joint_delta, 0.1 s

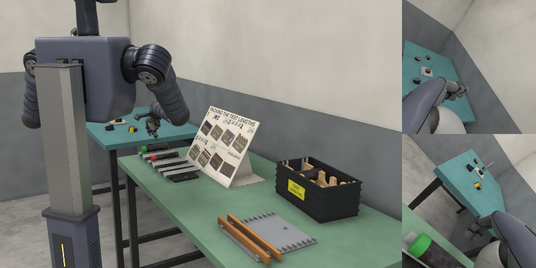R joints 47 -3 -57 55 27 -40 -3, 651 107 113, 27 0 -96, 63 76 17, 48, tips 15 15 124, 24 78 125, 6 78 125, -10 40 66, -21 39 60. L joints 20 35 13 132 37 -71 92, 549 286 510, 68 -69 -24, -72 -70 -1, 96, tips 15 12 123, 21 -106 124, 4 -106 125, -13 -107 122, -28 -104 102. Torso joints 879. Base. Camera -1045 -837 637, 90 36 -26, 37 -93 -1

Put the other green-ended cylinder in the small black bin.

R503501491490502512508500t500500500i501500500m500500500r500500500l500500500 L499500501499502501499500 B500500500
